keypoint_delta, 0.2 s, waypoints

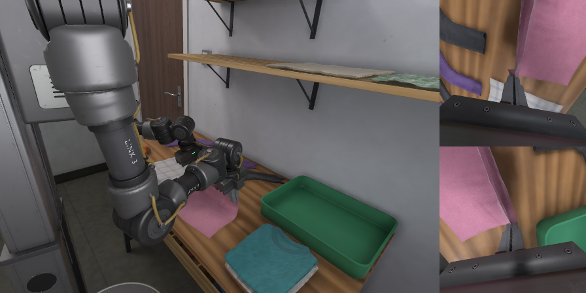R 78 504 674, 19 97 17, 72 -26 64, 2. L -76 493 824, 19 97 17, -72 26 -64, 2. Base. Camera 585, 2 41 91, 100 -5 0

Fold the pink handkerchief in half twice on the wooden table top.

R491498490507497507501499501 L486498490503499502509496508 B500500500
